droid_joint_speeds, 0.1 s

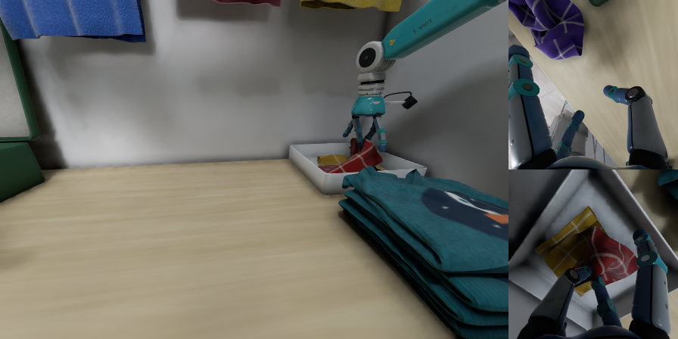R joints 100 75 -124 68 -60 67 108, 506 -553 908, -2 -7 -100, 29 95 -7, 0, tips 0 -8 126, 75 0 122, 0 3 127, -84 0 118. L joints 95 74 -87 109 -77 80 54, 443 291 971, 1 0 -100, 100 0 1, 44, tips 0 29 123, 96 0 108, 0 -28 123, -96 0 108. Torso joints 404. Base. Head -25 22. Camera 161 -39 1033, 84 -39 -38, -42 -91 0

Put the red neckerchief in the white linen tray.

[-0.03, 0.00, 0.00, 0.00, 0.00, -0.03, 0.00, 1.00, 0.000, 0.000, 0.000, 0.000, 0.000, 0.000, 0.000, 0.000, 0.000, 0.000, 0.000, 0.000, 0.00, 0.00, 0.00, 0.00, 0.00, 0.00, 0.00, 0.65, 0.000, 0.000, 0.000, 0.000, 0.000, 0.000, 0.000, 0.000, 0.000, 0.000, 0.000, 0.000, 0.000, 0.000, 0.000, 0.00, 0.00, 0.00]
